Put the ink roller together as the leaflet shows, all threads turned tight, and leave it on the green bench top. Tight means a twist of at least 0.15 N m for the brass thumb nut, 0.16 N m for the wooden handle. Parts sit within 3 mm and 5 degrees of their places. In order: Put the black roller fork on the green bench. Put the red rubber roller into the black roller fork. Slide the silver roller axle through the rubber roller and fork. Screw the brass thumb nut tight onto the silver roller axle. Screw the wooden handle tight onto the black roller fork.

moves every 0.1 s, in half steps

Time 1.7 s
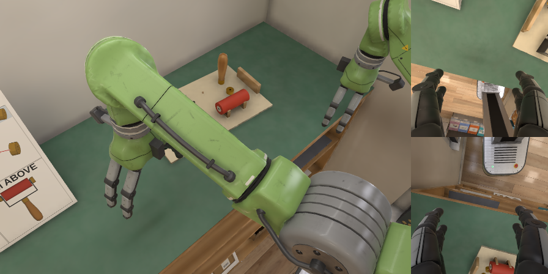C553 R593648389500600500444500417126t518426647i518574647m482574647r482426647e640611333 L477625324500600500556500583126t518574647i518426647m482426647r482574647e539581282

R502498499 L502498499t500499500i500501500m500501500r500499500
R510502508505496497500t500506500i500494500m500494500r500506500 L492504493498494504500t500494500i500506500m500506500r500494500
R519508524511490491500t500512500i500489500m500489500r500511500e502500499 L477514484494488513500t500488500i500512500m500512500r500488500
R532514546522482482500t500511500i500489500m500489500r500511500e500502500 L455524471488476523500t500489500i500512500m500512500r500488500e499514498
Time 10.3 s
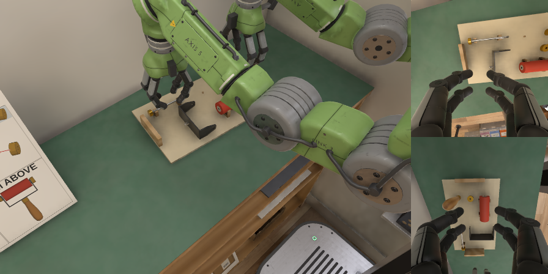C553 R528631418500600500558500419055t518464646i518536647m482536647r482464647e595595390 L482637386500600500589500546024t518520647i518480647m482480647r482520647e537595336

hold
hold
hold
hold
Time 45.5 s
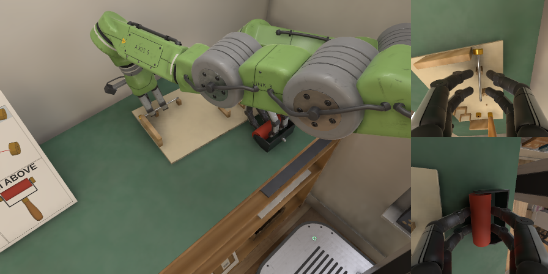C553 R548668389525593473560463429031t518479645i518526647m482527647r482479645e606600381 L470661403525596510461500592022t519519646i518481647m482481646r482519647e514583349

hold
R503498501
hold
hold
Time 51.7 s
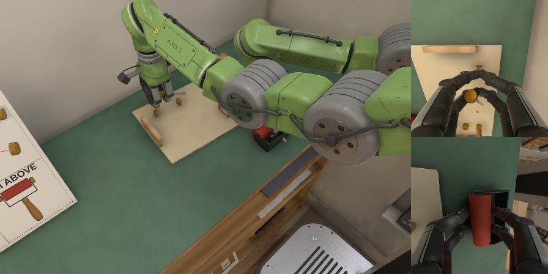C553 R548668389525593473560463429031t518479645i518526647m482527647r482479645e606600382 L472657404501600502443499582000t519504646i518495645m482496644r482504644e526596348

L505492501
L503494501498498501500
L503498498t500481489
hold
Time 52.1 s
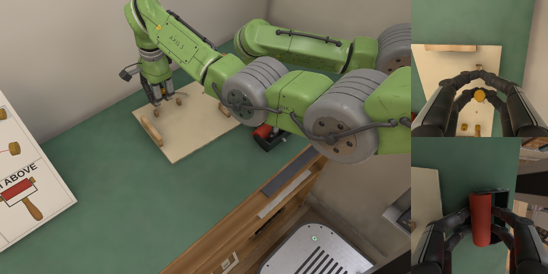C553 R548668389525593473560463429031t518479645i518526647m482527647r482479645e606600382 L472656405500600500442500582000t519504646i518495645m482495645r482505645e527595349

Lt500484491i500521488m500521488r500480488
Lt499491495i500511494m500511494r500490494
Ri499472491m499470488r499528487 Lt499499498i500501499m500501499r500500499
Lt500500499i500499500m500499500r500501500
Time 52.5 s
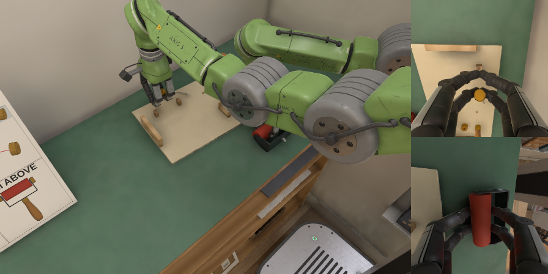C553 R548668389525593473560463429031t518479645i518526647m482527647r482479645e606600382 L472656405500600500442500582000t518506646i518494645m482494645r482507645e527595349

hold
Li500501500
Lm500501499
L502498499t500500501i500499502m500500502r500501502
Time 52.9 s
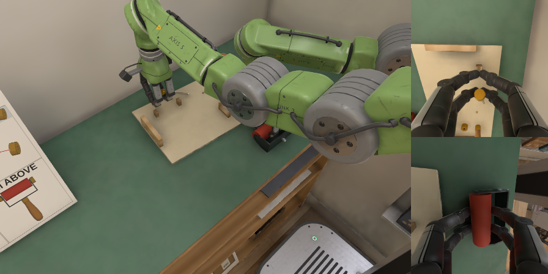C553 R548668389525593473560463429031t518479645i518526647m482527647r482479645e606600382 L472656405500600500442500582000t519506646i518493645m482493645r482508645e527595349

L502500499i500500502r500500502
L499502498500498500500i500501501m500501501r500499501
L496506498500496500500t499501499i500500499m500500499r500500499
L495508499500494500500t499494496i500510494m500510494r500490494
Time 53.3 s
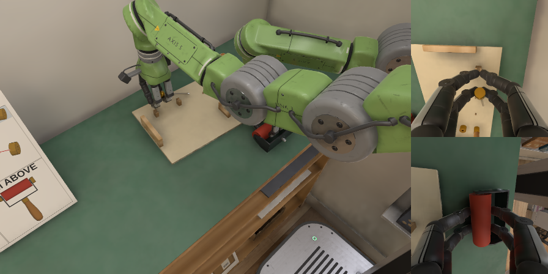C553 R548668389525593473560463429031t518479645i518526647m482527647r482479645e606600382 L471658405500600500441500581000t518507646i518492646m482493646r482508646e526595349

Rt500518492i499471490m499470488r499528487 L495510499500494500500t500486492i500520488m500521488r500480488
L496510498500494500500t500481489i500526484m500527483r500473484
L494508497501494502500t500488494i500518491m500519490r500482491
L495510496501494502500t500496498i500508497m500508496r500492497
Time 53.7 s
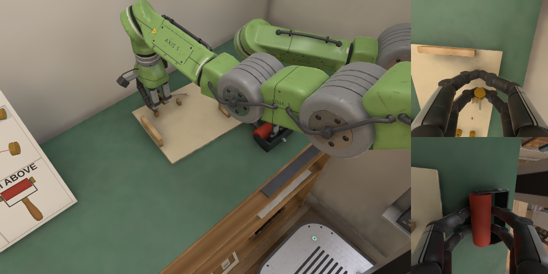C553 R548668389525593473560463429031t518479645i518526647m482527647r482479645e606600382 L469661404500600500437500578000t518505645i518495645m482496645r482506645e525594350

L496510498500496500500t500501500i500500501m500501500r500499500
L497510499500498500500t500501500i500500499m500500499r500500499
L498508501i500500499m500501499r500500499
L502510499i500501499
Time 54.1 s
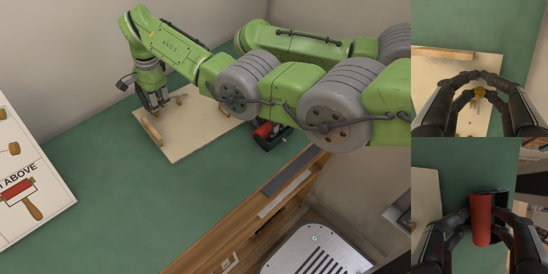C553 R548668389525593473560463429031t518479645i518526647m482527647r482479645e606600382 L468663404501600500436500577000t518507645i518493645m482495644r482507644e524592350

L502508499501502502500t500497498i500505498m500503498r500497498
L502508499t500489494i500515492m500513492r500487493
L504504500500502500500t500487493i500519490m500516490r500484491
L504502500t500494498i500509496m500505497r500495497
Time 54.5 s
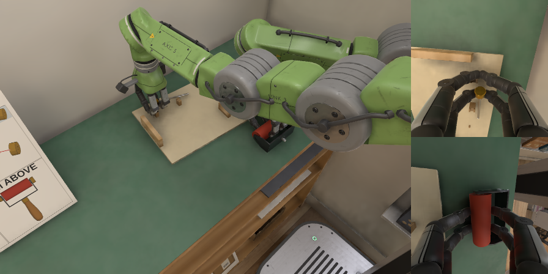C553 R548668389525593473560463429031t518479645i518526647m482527647r482479645e606600382 L468665405501600500437500578000t518505644i518495644m482497643r482506643e523592351

Lt500501501i500499501m500496502r500504502
Lm500496501r500504501
Lt500501500m500495501r500504501
L503496498m500497500
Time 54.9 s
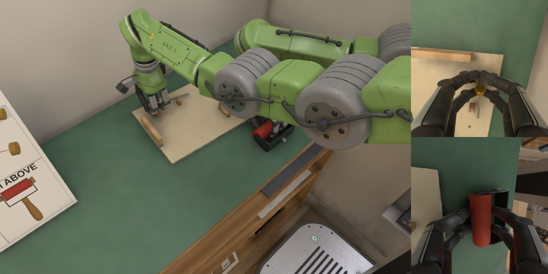C553 R548668389525593473560463429031t518479645i518526647m482527647r482479645e606600382 L468666405501600500437500578000t518508645i518493645m482492644r482510645e523592351

Lt500493496i500510495m500509496r500491496
Lt500486492i500520488m500521489r500479489
Lt500484491i500522486m500524487r500476487
Lt500492496i500512494m500509496r500491496
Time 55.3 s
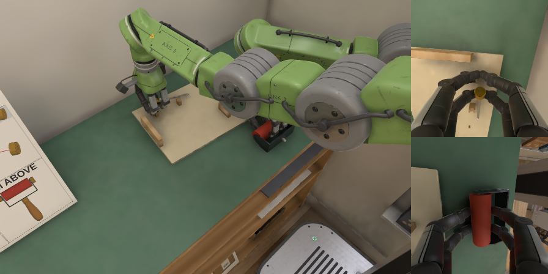C553 R548668389525593473560463429031t518479645i518526647m482527647r482479645e606600382 L468665405500600500437500578000t518506644i518495644m482497642r482505642e523592351

Lt500499500i500501500m500499501r500501501
Lt500502501i500498501m500496502r500504502
Lt500502500i500498501m500496501
Lt500501500m500496501r500504501
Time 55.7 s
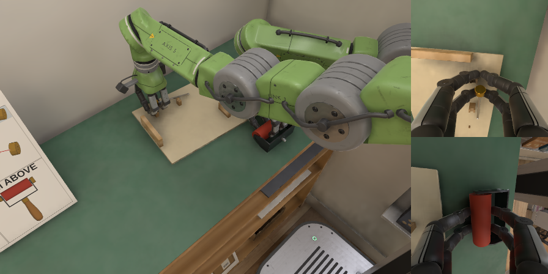C553 R548668389525593473560463429031t518479645i518526647m482527647r482479645e606600382 L468665405500600500437500578000t518508645i518493645m482493644r482508644e523592351

Lt500494497i500508496m500507496r500493496
Rt500517493i499471489m499469488r499527487 Lt500486493i500519489m500519489r500481489
Lt500484491i500523486m500523487r500477487
Lt500492496i500512494m500510496r500490496
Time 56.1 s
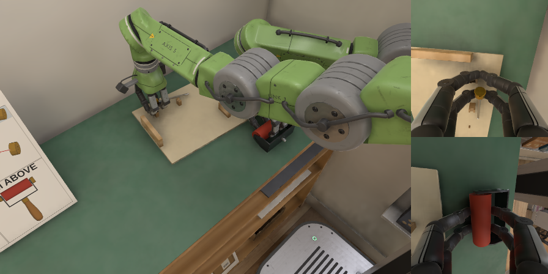C553 R548668389525593473560463429031t518479645i518526647m482527647r482479645e606600382 L468665405500600500437500578000t518505643i518495644m482497642r482505642e523592351

Lt500499500i500502500m500500501r500500501
Lt500503501i500498501m500494503r500506503
Li500498501r500504501
Lm500496501r500504501
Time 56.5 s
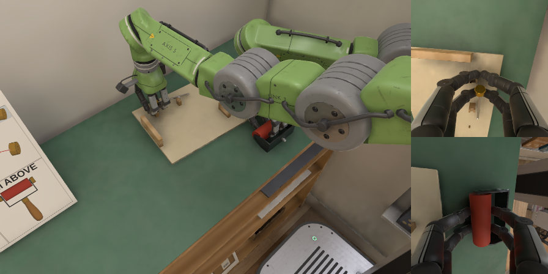C553 R548668389525593473560463429031t518479645i518526647m482527647r482479645e606600382 L468665405500600500437500578000t518508645i518493645m482493644r482509644e523592351

Lt500494498i500508497m500505497r500495497
Lt500486493i500519490m500518490r500482490
Lt500482491i500524486m500524486r500476486
Lt500489494i500516491m500513493r500487493
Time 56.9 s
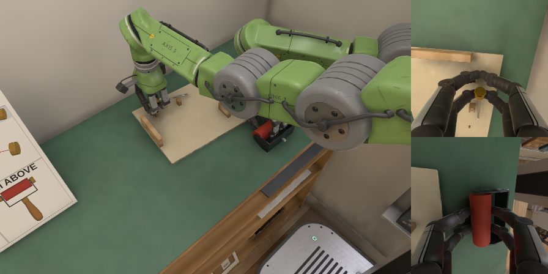C553 R548668389525593473560463429031t518479645i518526647m482527647r482479645e606600382 L468665405500600500437500578000t518505644i518495644m482497642r482505642e523592351

Lt500496498i500506497m500503499r500497499
Lt500503501i500498501m500495503r500505503
Li500498501m500495502r500505502
Lm500494502r500506502
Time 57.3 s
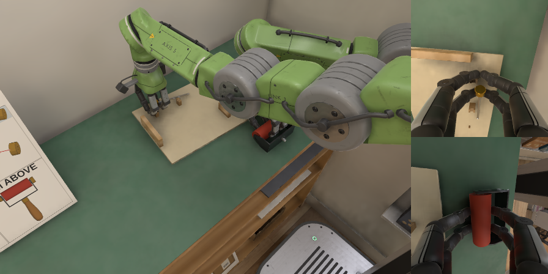C553 R548668389525593473560463429031t518479645i518526647m482527647r482479645e606600382 L468665405500600500437500578000t518508645i518493645m482493644r482509644e523592351

Lt500499499i500502499m500499500r500501500
Lt500490495i500513493m500513493r500487493
Lt500483491i500523486m500524486r500476486
Li500521488m500523488r500477488
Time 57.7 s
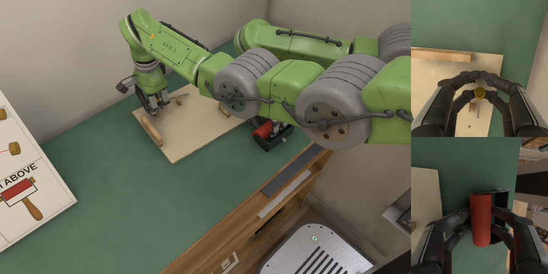C553 R548668389525593473560463429031t518479645i518526647m482527647r482479645e606600382 L468665405500600500437500578000t518505643i518495644m482497642r482505642e523592351

Lt500493497i500511495m500509497r500491497
Lt500500501i500501500m500499502r500501502
Lt500503501i500498501m500496502r500504502
hold
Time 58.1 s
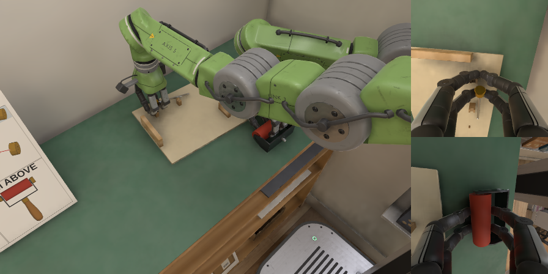C553 R548668389525593473560463429031t518479645i518526647m482527647r482479645e606600382 L468665405500600500437500578000t518508645i518493645m482494644r482508644e523592351

hold
Lt500494497i500508496m500507496r500492496
Lt500486494i500519490m500519490r500481491
Lt500482491i500524486m500525486r500475486
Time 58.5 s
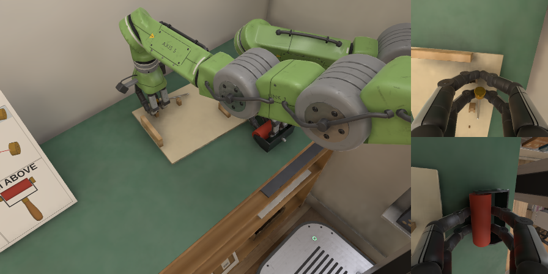C553 R548668389525593473560463429031t518479645i518526647m482527647r482479645e606600382 L468665405500600500437500578000t518506644i518495644m482497642r482505642e523592351

Lt500489494i500516491m500514492r500486493
Lt500496498i500507497m500504498r500496498
Lt500503501i500498501m500496502r500504502
hold
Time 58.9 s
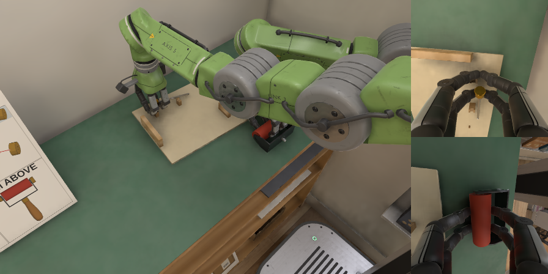C553 R548668389525593473560463429031t518479645i518526647m482527647r482479645e606600382 L468665405500600500437500578000t518507645i518493645m482495643r482507643e523592351

Lm500496502r500504502
Lt500498499i500503499m500501499r500499499
Lt500489495i500515493m500514493r500486493
Ri499471489m499469488r499527488 Lt500483491i500524486m500524486r500476486
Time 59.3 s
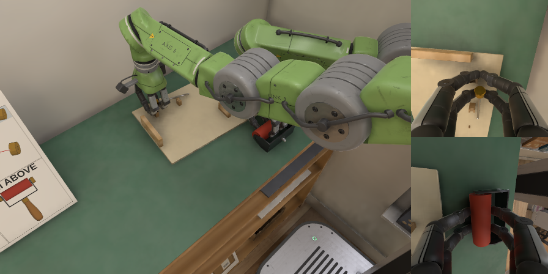C553 R548668389525593473560463429031t518479645i518526647m482527647r482479645e606600382 L468665405500600500437500578000t518506644i518495644m482497643r482505642e523592351

Lt500486492i500520488m500518489r500482490
Ri499471489m499469488r499527488 Lt500494497i500510495m500507496r500493497
Ri499471489m499469488r499527488 Lt500501500i500499500m500497501r500503501
Ri499470489m499469488r499527488 Lt500503501i500497501m500495502r500505502
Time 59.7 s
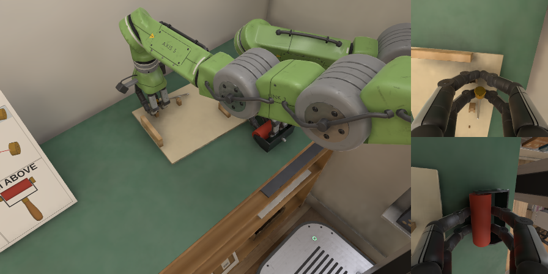C553 R548668389525593473560463429031t518479645i518526647m482527647r482479645e606600382 L468665405500600500437500578000t518507644i518494644m482495643r482506643e523592351

Ri499470489m499469488r499527488 Lr500505502
Ri499470489m499469488r499527488 Lt500499499i500502499m500499500r500501500
Ri499470489m499469488r499527488 Lt500490495i500514493m500513493r500487493
Ri499470489m499469488r499527488 Lt500482491i500524486m500524486r500476486
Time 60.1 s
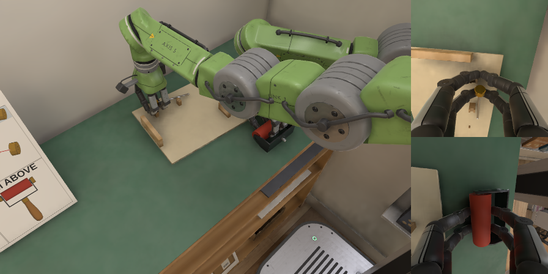C553 R548668389525593473560463429031t518479645i518526647m482527647r482479645e606600382 L468665405500600500437500578000t518506644i518495644m482496642r482505642e523592351

Ri499470489m499469488r499527488 Lt500486493i500520489m500520489r500480489
Ri499470489m499469488r499527488 Lt500493497i500510495m500507497r500493497
Ri499470489m499469488r499527488 Lt500501500i500500501m500497502r500503502
Ri499470489m499469488r499527488 Lt500503501i500498501m500495502r500505502
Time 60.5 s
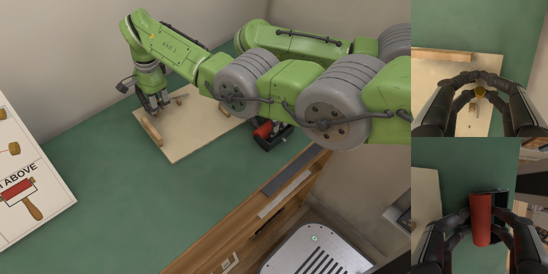C553 R548668389525593473560463429031t518479645i518526647m482527647r482479645e606600382 L468665405500600500437500578000t518507644i518494645m482495643r482507643e523592351

Ri499470489m499469488r499527488 Li500498501r500504502
Ri499470489m499469488r499527488
Ri499470489m499469488r499527488 Lt500493497i500509496m500509496r500491496
Ri499470489m499469488r499527488 Lt500485493i500520489m500520489r500479489
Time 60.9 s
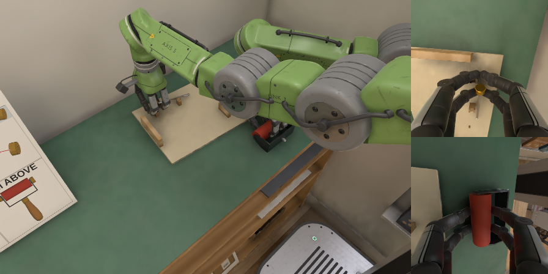C553 R548668389525593473560463429031t518479645i518526647m482527647r482479645e606600382 L468665405500600500437500578000t518507644i518494644m482495643r482507643e523592351

Ri499470489m499469488r499527488 Lt500483491i500523486m500524486r500476486
Ri499470489m499469488r499527488 Lt500491496i500513494m500510496r500490496
Ri499470489m499469488r499527488 Lt500499500i500503499m500500501r500500501
Ri499470489m499469488r499527488 Lt500502501i500498501m500496502r500504502
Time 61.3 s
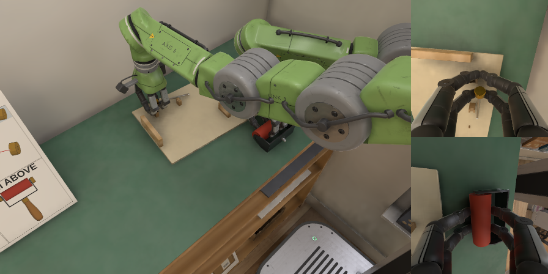C553 R548668389525593473560463429031t518479645i518526647m482527647r482479645e606600382 L468665405500600500437500578000t518506645i518494645m482495643r482506644e523592351

Ri499470489m499469488r499527488 Lr500505502
Ri499470489m499469488r499527488 Lt500501500m500496501r500504501
Ri499470489m499469488r499527488 Lt500496498i500507497m500504498r500496498
Ri499470489m499469488r499527488 Lt500488494i500518491m500517491r500483491
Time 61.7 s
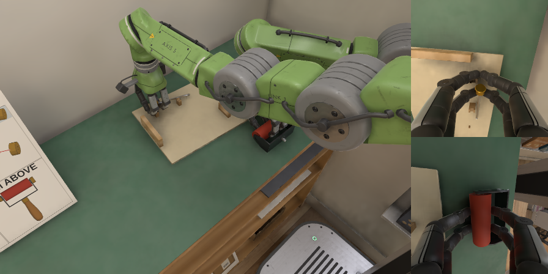C553 R548668389525593473560463429031t518479645i518526647m482527647r482479645e606600382 L468665405500600500437500578000t518507644i518494644m482494644r482508644e523592351

Ri499470489m499469488r499527488 Lt500483491i500524486m500525486r500475486
Ri499470489m499469488r499527488 Lt500486492i500519488m500517490r500483490
Ri499470489m499469488r499527488 Lt500494497i500510495m500507497r500493497
Ri499470489m499469488r499527488 Lt500501500i500499500m500497501r500503501
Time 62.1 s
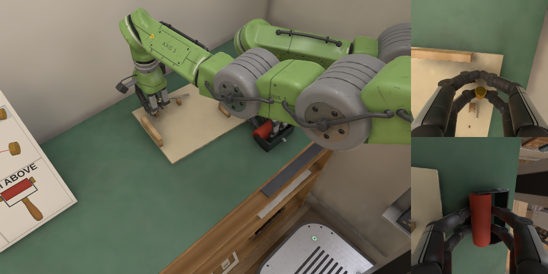C553 R548668389525593473560463429031t518479645i518526647m482527647r482479645e606600382 L468665405500600500437500578000t518506644i518495644m482496643r482506643e523592351

Ri499470489m499469488r499527488 Lt500503501i500497501m500495502r500505502
Ri499470489m499469488r499527488 Lm500494502
Ri499470489m499469488r499527488 Lt500499499i500502499m500499500r500501500
Ri499470489m499469488r499527488 Lt500490495i500514493m500513493r500486493
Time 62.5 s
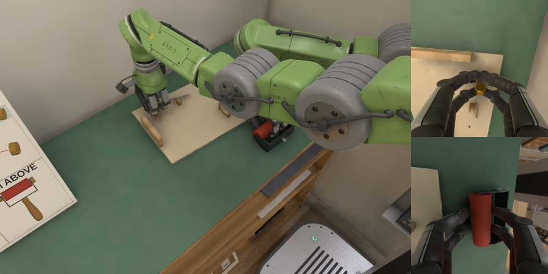C553 R548668389525593473560463429031t518479645i518526647m482527647r482479645e606600382 L468665405500600500437500578000t518508644i518493644m482492644r482510644e523592351

Ri499470489m499469488r499527488 Lt500482491i500524486m500525486r500475486
Rt500517494i499470488m499469488r499527488 Lt500486493i500520489m500520489r500480489
Ri499470488m499469488r499527488 Lt500494497i500510495m500507497r500493497
Ri499470489m499469488r499527488 Lt500501501i500500501m500497502r500503502
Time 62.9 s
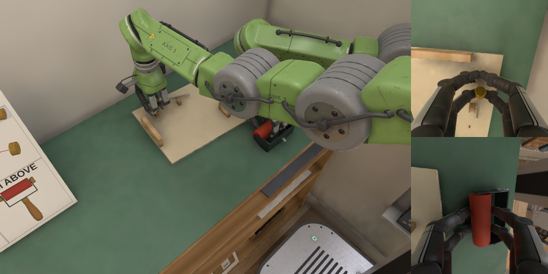C553 R548668389525593473560463429031t518479645i518526647m482526647r482479645e606600382 L468665405500600500437500578000t518506644i518495644m482496642r482506643e523592351

Ri499471489m499470488r499527488 Lt500503501i500498501m500495502r500505502
Rt500517493i499471489m499470488r499527488 Li500498501
Ri499471489m499470488r499527488 Lm500497501
Ri499471489m499470488r499527488 Lt500493497i500509496m500509496r500491496
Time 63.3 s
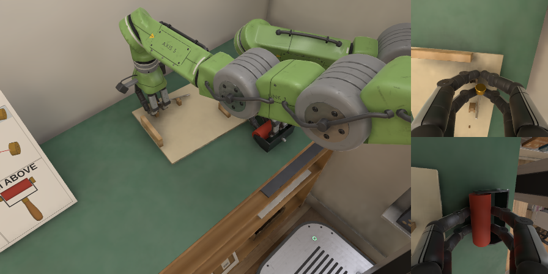C553 R548668389525593473560463429031t518479645i518526647m482526647r482479645e606600382 L468665405500600500437500578000t518508645i518493645m482492644r482510644e523592351

Ri499471489m499470488r499527488 Lt500485493i500520489m500520490r500479490
Ri499471489m499470488r499527488 Lt500482491i500524486m500525486r500475486
Ri499471489m499470488r499527488 Lt500489495i500515492m500513494r500487494
Ri499471489m499470488r499527488 Lt500497498i500505497m500503499r500497499
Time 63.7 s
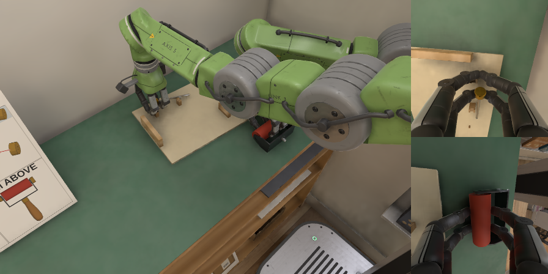C553 R548668389525593473560463429031t518479645i518526647m482526647r482479645e606600382 L468665405500600500437500578000t518505644i518495644m482497642r482505643e523592351

Ri499471489m499470488r499527488 Lt500503501i500498501m500495503r500505503
Ri499471489m499470488r499527488 Lm500495502r500505502
Ri499471489m499470488r499527488
Ri499471489m499470488r499527488 Lt500498499i500503499m500501499r500499499
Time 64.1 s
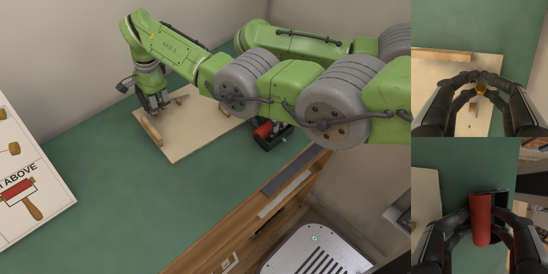C553 R548668389525593473560463429031t518479645i518526647m482526647r482479645e606600382 L468665405500600500437500578000t518508645i518493645m482492645r482510645e523592351

Ri499471489m499470488r499527488 Lt500489495i500514493m500514493r500486493
Ri499471489m499470488r499527488 Lt500483490i500524485m500525485r500475485
Ri499471489m499470488r499527488 Lt500486492i500520488m500519489r500480489
Ri499471489m499470488r499527488 Lt500494496i500510495m500507496r500492496
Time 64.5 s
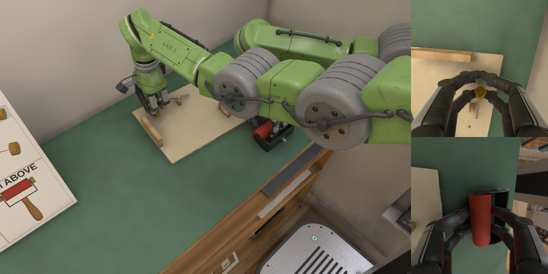C553 R548668389525593473560463429031t518479645i518526647m482526647r482479645e606600382 L468665405500600500437500578000t518505644i518495644m482497642r482505642e523592351

Ri499471489m499470488r499527488 L503494498t500501500i500500501m500497501r500502501
Ri499471489m499470488r499527488 L504490500t500503501i500497501m500495502r500505502
Ri499471489m499470488r499527488 L504486500i500497501
Ri499471489m499470488r499527488 L506482499
